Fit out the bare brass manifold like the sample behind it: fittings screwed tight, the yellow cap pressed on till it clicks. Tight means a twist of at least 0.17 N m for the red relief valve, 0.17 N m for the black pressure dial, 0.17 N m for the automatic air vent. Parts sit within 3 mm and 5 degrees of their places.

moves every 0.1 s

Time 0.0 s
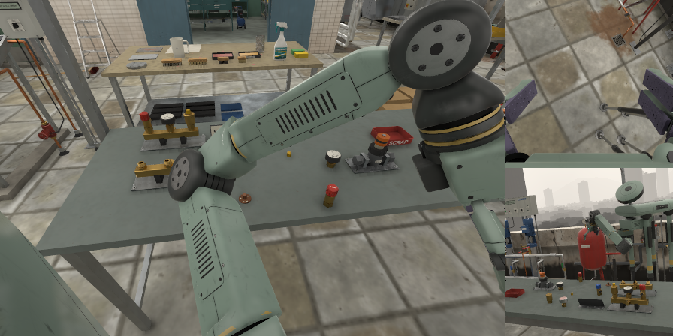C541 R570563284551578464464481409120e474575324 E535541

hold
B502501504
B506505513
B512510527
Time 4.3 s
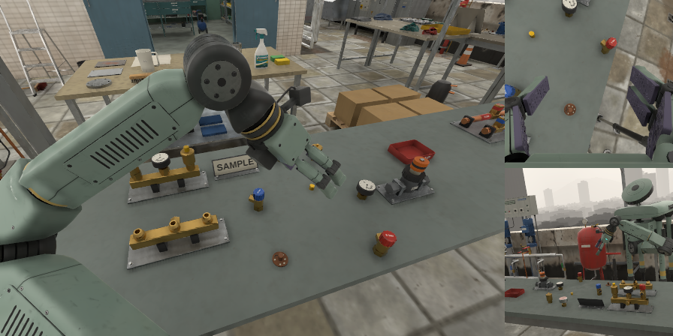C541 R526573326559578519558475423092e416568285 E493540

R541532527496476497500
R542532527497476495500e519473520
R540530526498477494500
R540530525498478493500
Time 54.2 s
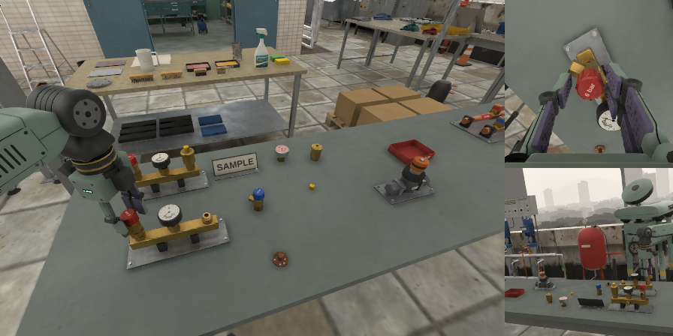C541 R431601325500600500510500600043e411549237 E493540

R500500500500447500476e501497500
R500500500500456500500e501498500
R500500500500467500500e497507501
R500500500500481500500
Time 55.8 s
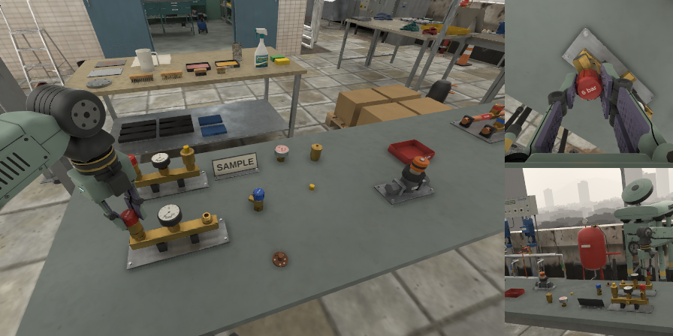C541 R431601325500600501560500580028e408558239 E493540

R500500499499555500500e500499500
R500500499500555500500e501496499
R500500499500554500500e501497499
R500500499500555501500e500502501
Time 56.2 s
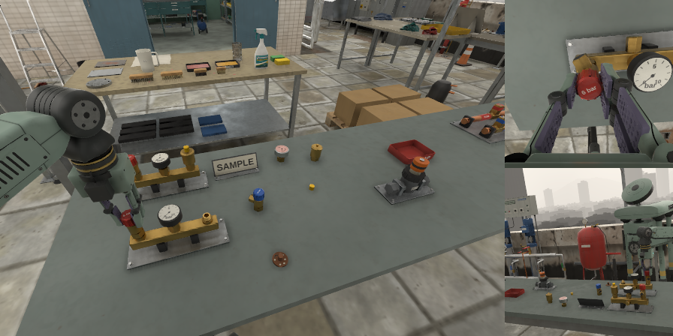C541 R431601325500600501599500511028e408557238 E493540

R500500499500554501500e501498500
R500500499499555501500
R500500499500555501500e500499499
R500500498500555501500e500500499
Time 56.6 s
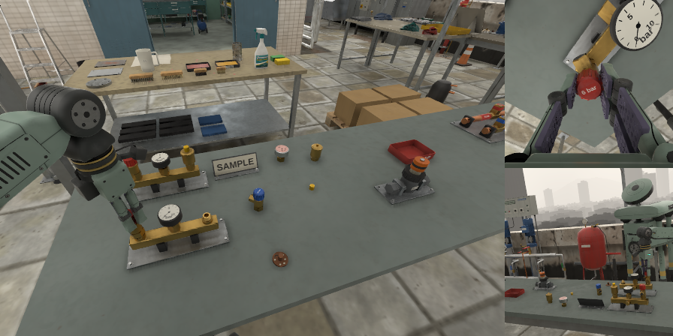C541 R431601325501600500576500435028e408558239 E493540

R500500498500554501500e501498499
R500500499500554501500e500499499
R500500499500553501500e501496498
R499500499500555501500e501497498
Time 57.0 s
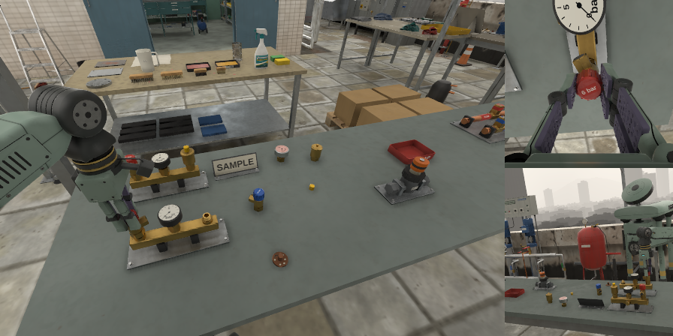C541 R431601325500600500507500400028e408558239 E493540

R499500499500555500500e500501500
R499500499500555500500e500500498
R499500499500554500500e499503500
R499500499500555500500e500499498
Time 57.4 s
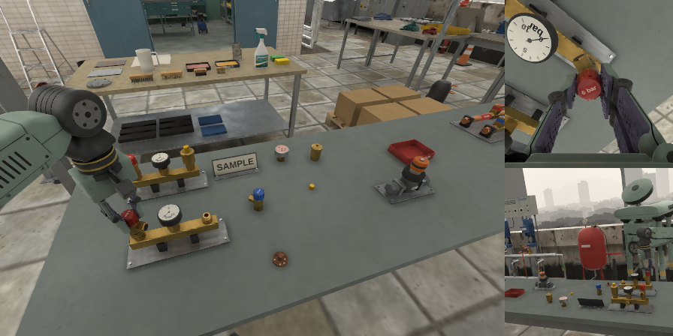C541 R431601325500600500432500426028e408558239 E493540

R499500499500555500500e500500499
R499500499500552500500
R499500499500541500500
R499500499500528500515
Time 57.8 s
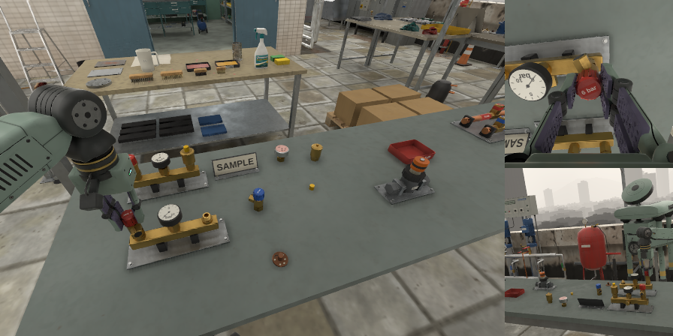C541 R431601324500600500401500485028e407561240 E493540

R499500499500512500500
R499500499500496500500
R500500500500474500500
R501500500500455500500
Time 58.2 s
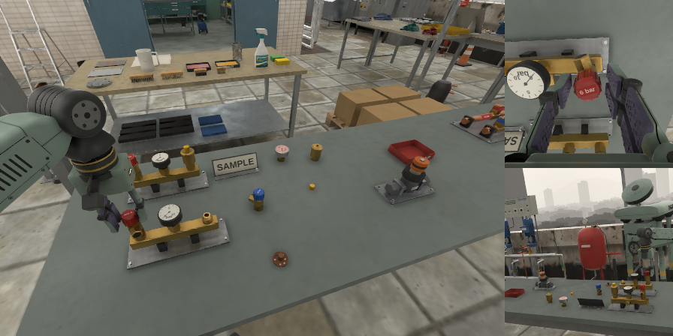C541 R431601324500600500406500467043e407561240 E493540

R501500500500446500500e506479493
R500500500500445500500
R500500500500445500500
R500500501501445500500
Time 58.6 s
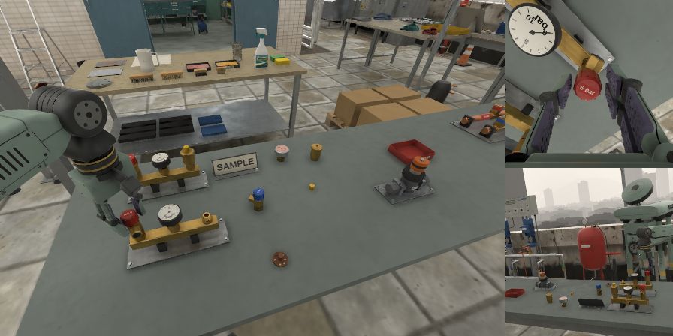C541 R431602324500600500461500408043e410552237 E493540

R500500500501446500500e503492497
R500500500500446500500
R500500500500446500500e500501500
R500500500500446500500e500501499
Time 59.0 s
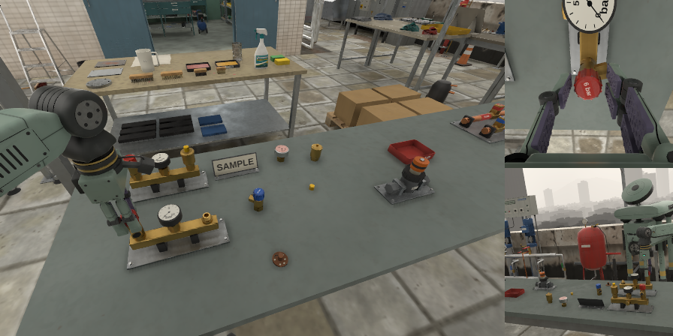C541 R431601324500600500540500408043e411548237 E493540

R500500500500446499500e498504500
R499499500500446500500e500498499
R500500500500444500500e499502500
R500500499500445500500e501499499
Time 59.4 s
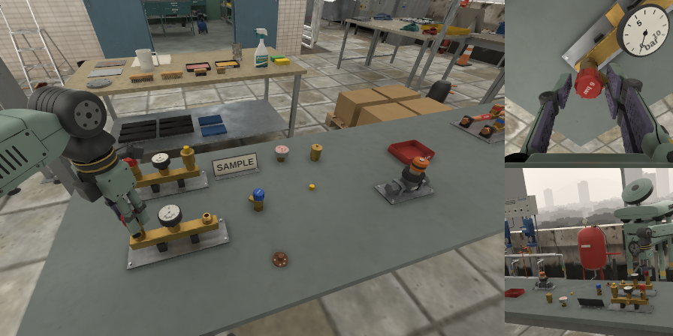C541 R431602324500600500594500467043e411549237 E493540

R500500500500445500500e500501500
R500500500500447500500e501498499
R500500500500445500500e499502500
R500500500500445500500e501498499
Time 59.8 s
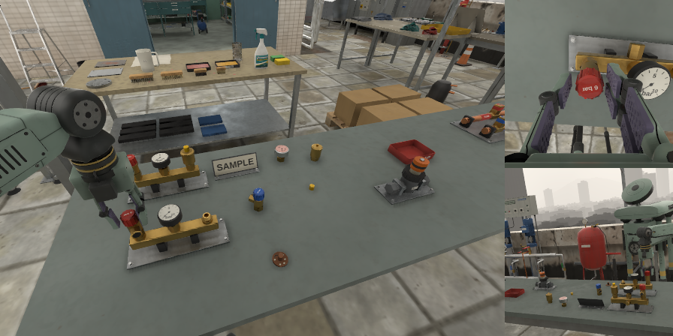C541 R431601324500600500589500545043e411549237 E493540

R500500500500446500500e499502499
R500500500500445500500e501498500
R500500500500446500500e499502501
R500500500500444500500e499502500
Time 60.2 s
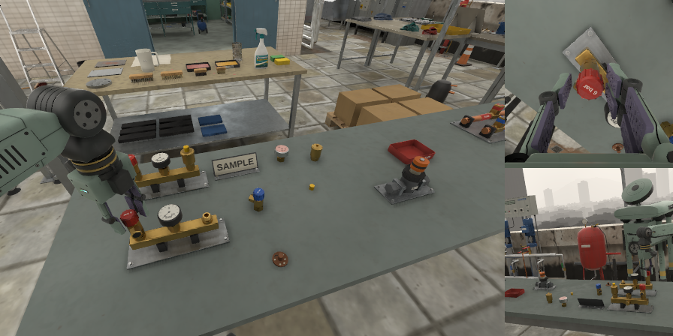C541 R431601324500600500528500596043e411549237 E493540

R500500500500445500500e499503501
R500500500500447500476
R500500500500456500500e501497500
R500500500500467500500e497507501
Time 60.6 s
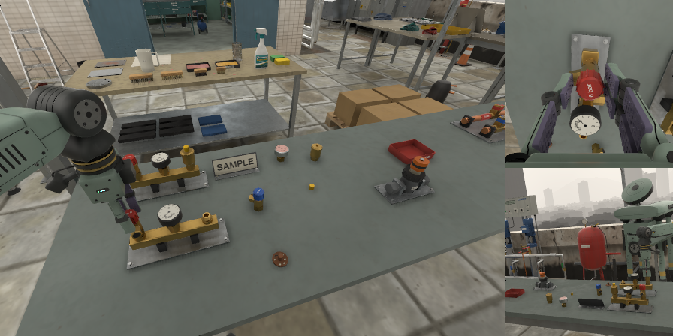C541 R431601324500600500458500591036e412548236 E493540

R500501500500481500500
R500500500
hold
hold
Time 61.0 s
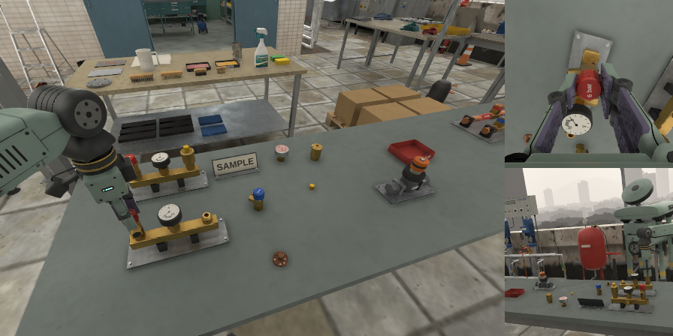C541 R431601324500600500448500586028e411549237 E493540

hold
hold
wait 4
R501499499500508500500
R501500499500518500500
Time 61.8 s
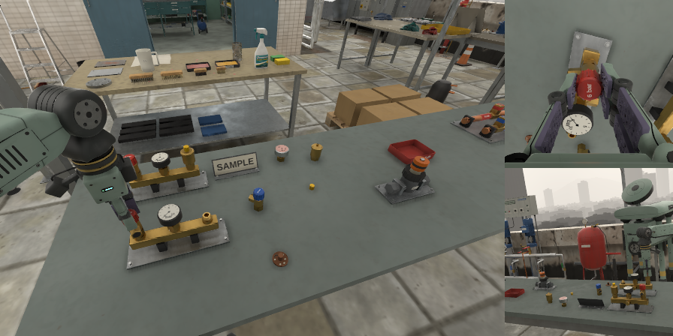C541 R431601324500600500452500588028e411550237 E493540

R501500499500533500500
R501500499500547500500
R501500499500553500500e492523505
R501500499500554500500e496512503
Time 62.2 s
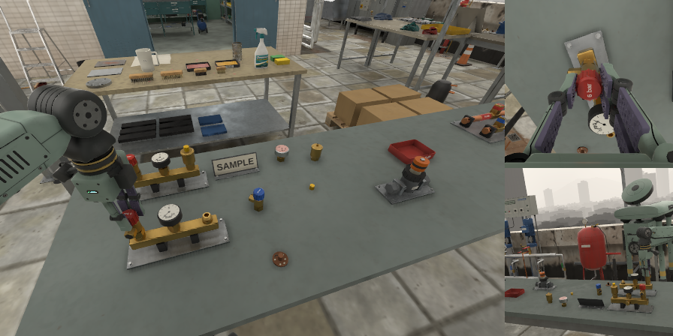C541 R431601324499600501511500599028e408557238 E493540

R501500499499556499500e499503502
R501500498499555500500e500500499
R501500498499555500500e500500499
R501500498499554500500e499503501
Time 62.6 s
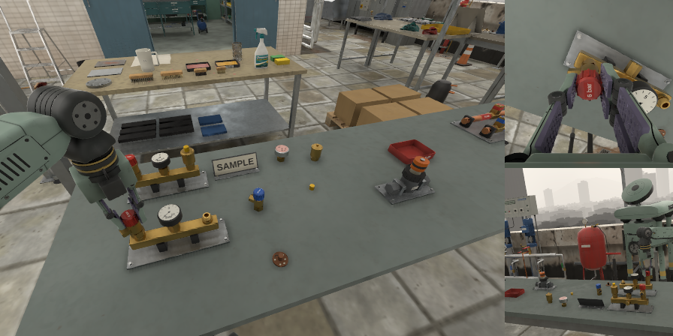C541 R431601325500600501580500560028e408557238 E493540

R501500498499556500500e500499499
R501500498499555500500
R501500498499556500500e501497500
R501500498499554501500
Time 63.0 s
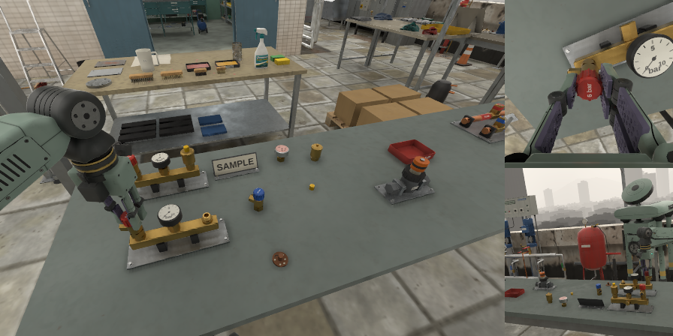C541 R431602325501600501598500482028e408558238 E493540

R500500498499554501500e500499500
R500500498499556501500e501496500
R500500498500555501500e502494498
R500500498500554501500e501497498
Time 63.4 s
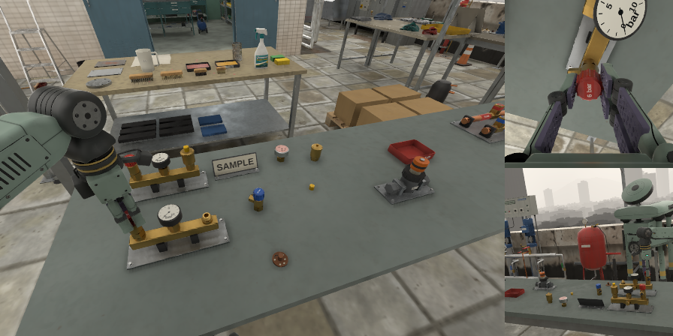C541 R431602325500600500555500416028e408557239 E493540

R500500498500554501500e499503500
R500500498500555501500e500500499
R500500498500554500500e499503499
R500500498500554500500e501498498
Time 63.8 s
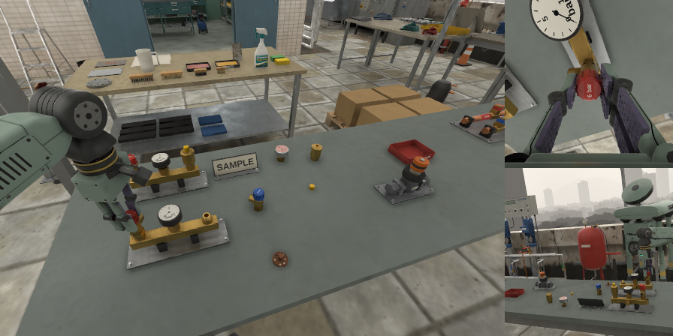C541 R431602325500600500479500402028e408558239 E493540

R499500498500556500500e500501499
R499500498500555500500e500500499
R500500498500555500500e500500499
R500500499500552500500
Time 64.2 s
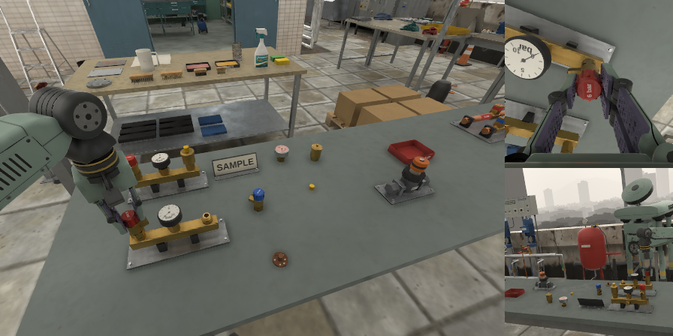C541 R431602324500600500419500441028e408558239 E493540

R500500499500542500500
R500500499500528500515
hold
R500500499500496500500
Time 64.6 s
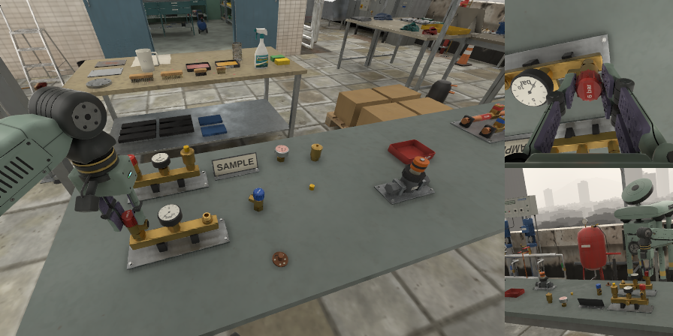C541 R431602324500600500400500491034e407562240 E493540

R500500500500474500500
R500500500500455500500e505482495
R500499500500447500500
R500499500500445500500
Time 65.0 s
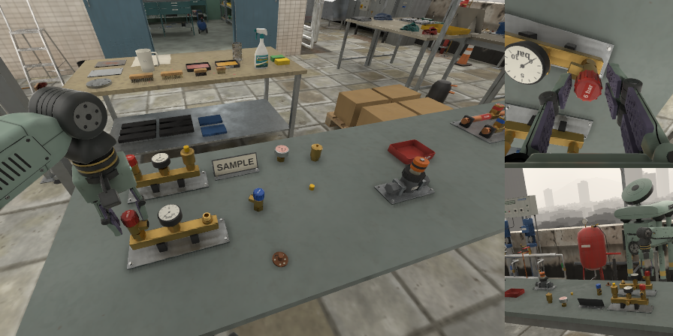C541 R431602324500600500421500439043e409556238 E493540

R500500500500445500500
R500500500500445500500
R500500500501446500500e503493497
R499500500501446500500e501498498
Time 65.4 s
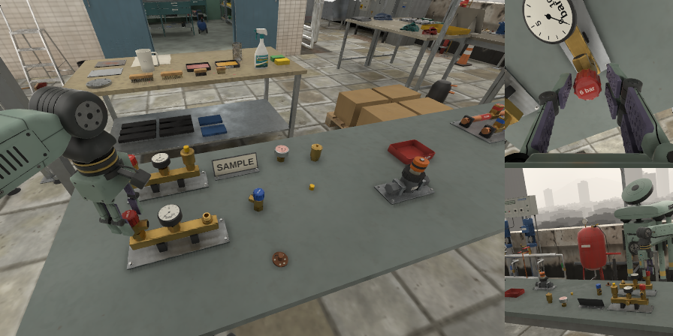C541 R431602324500600500490500400043e411549237 E493540

R499500500500445499500e499502500
R500500500500446500500e500499500
R501500500500444500500e500501501
R500500500500446500500e501499500
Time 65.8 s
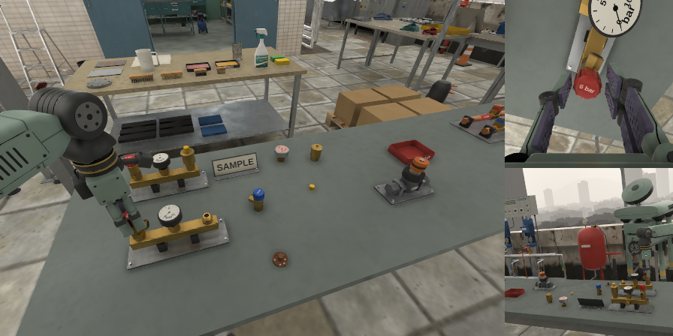C541 R431602324500600500567500426043e411549236 E493540

R500500500500446500500e499502499
R500500500500445500500e500499500
R500500500500445500500e499502500
R500500500500444500500e500500499
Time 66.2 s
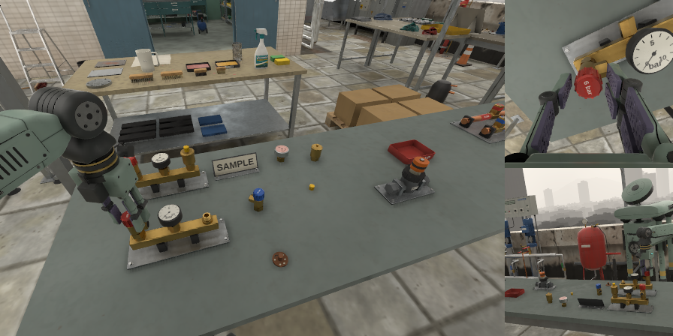C541 R431602324500600500599500487043e411550237 E493540

R500500500500446500500e500500500
R500500500500446500500e501497499
R500500500500446500500e500500500
R500500500500446500500e500499499
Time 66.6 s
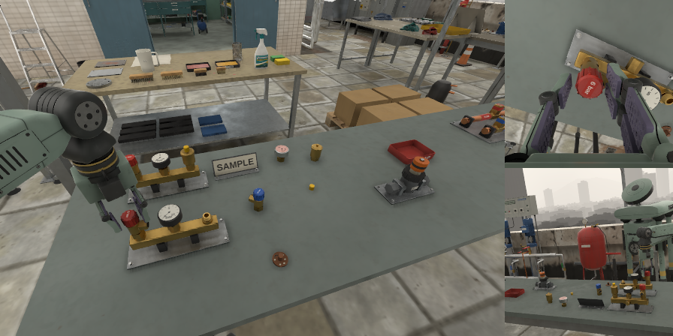C541 R431602324500600500570500571043e411549236 E493540

R500500500500445500500e499502500
R500500500500446500500e501498500
R500500500500445500500e500501500
R500500500500448500476e501498499
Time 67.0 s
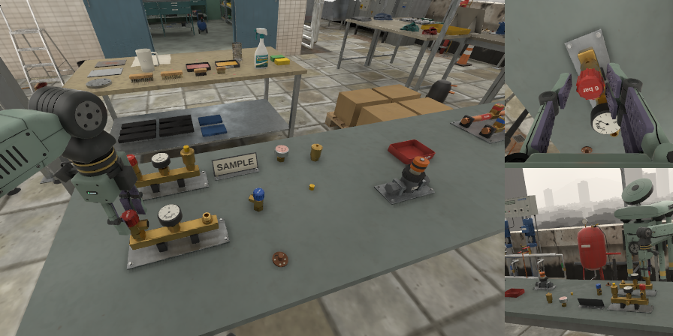C541 R431602324500600500495500600043e411549236 E493540

R500500500500456500500e498504500
R500500500500466500500
R500500500500482500500e500500500
R500500499500494500500
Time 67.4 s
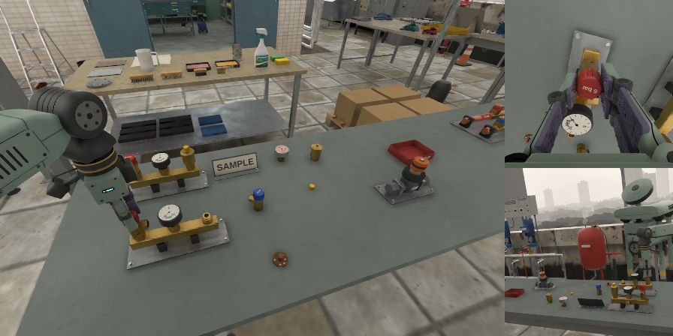C541 R431602324500600500448500585029e411549236 E493540

hold
hold
R500500499500508500500
R500500499500518500500
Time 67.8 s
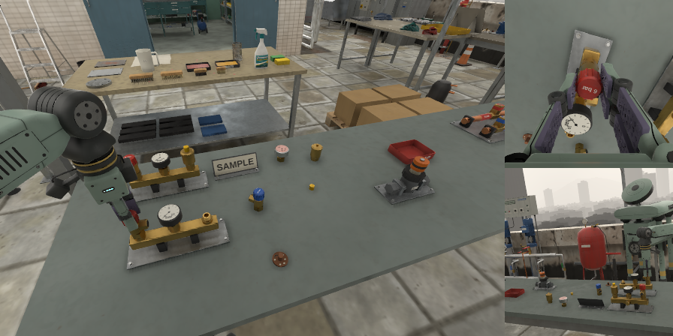C541 R431602325500600501450500587028e411550236 E493540

R500500499500533500500
R500500499500546500500
R500500499500552500500
R500500499500553500500
